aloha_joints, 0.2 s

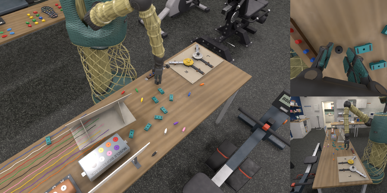R joints 130 21 5 126 -79 -17 50, 557 -284 54, 0 0 -100, 27 -96 0, 42. Torso joints 688. Base. Camera 772 -1347 1232, -18 59 -79, 96 29 0
[2.274, 0.365, 0.079, 2.200, -1.379, -0.298, 0.866, 0.37, 0.688, 0.000, 0.000, 0.000]

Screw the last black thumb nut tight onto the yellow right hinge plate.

[2.230, 0.323, 0.056, 2.184, -1.443, -0.241, 0.941, 0.34, 0.688, 0.000, 0.000, 0.000]
